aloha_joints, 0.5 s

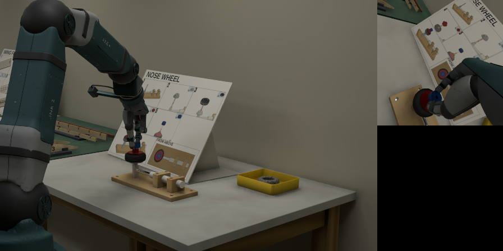R joints -34 14 101 28 0, 522 331 960, 0 0 -100, 83 56 0, 11, tips 16 27 124, 16 64 126, 7 44 65. Torso joints 477. Base. Camera -364 -1057 1314, 60 78 -18, 80 -61 2
[-0.596, 0.239, 1.760, 0.496, -0.004, 0.12, 0.016, 0.027, 0.124, 0.016, 0.064, 0.126, 0.007, 0.044, 0.065, 0.477, 0.000, 0.000, 0.000]

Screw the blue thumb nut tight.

[-0.596, 0.241, 1.762, 0.494, -0.003, 0.08, -0.002, 0.031, 0.125, 0.032, 0.060, 0.126, 0.007, 0.044, 0.070, 0.476, 0.000, 0.000, 0.000]
